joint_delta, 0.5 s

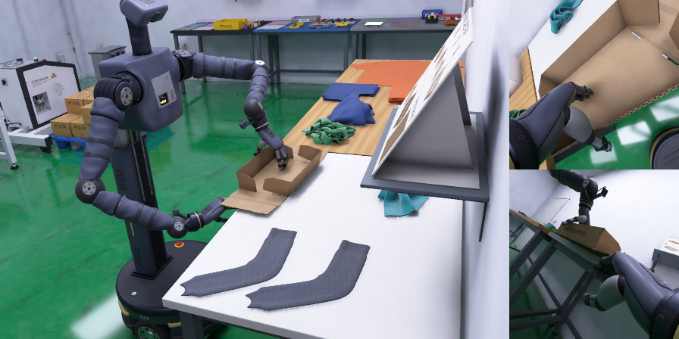R joints -4 40 -33 84 -11 41 39, 435 -151 732, 51 65 -57, 35 45 82, 42, tips 15 19 124, 21 75 125, 4 75 125, -13 76 121, -27 78 109. L joints 76 36 -99 109 49 -71 77, 486 92 830, -21 2 -98, -97 10 21, 96, tips 15 12 123, 21 -106 124, 4 -106 125, -12 -107 121, -28 -105 102. Torso joints 682. Base. Camera 1114 -1431 1575, -37 82 -42, 92 38 -8

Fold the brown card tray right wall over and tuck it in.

R491539510578511450523501t500500500i500500500m500499500r500500500l500500500 L494496497481524507483500t500500500i500501500m500495500r500500500 B500500500
